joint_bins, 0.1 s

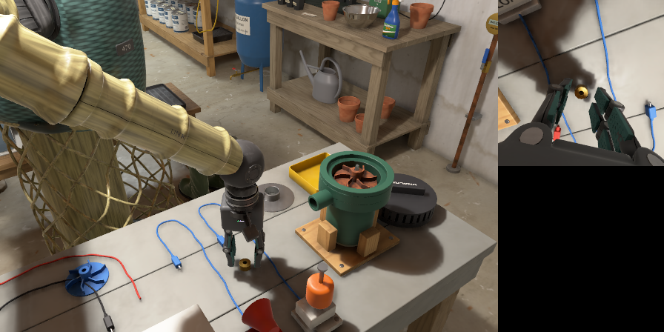R joints 112 40 37 112 -88 -48 -50, 658 -236 45, 0 0 -100, -92 -39 0, 43. Torso joints 701. Camera 955 -755 688, -39 72 -57, 89 46 -3

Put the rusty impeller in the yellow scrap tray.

135 129 130 131 134 123 127 112 127
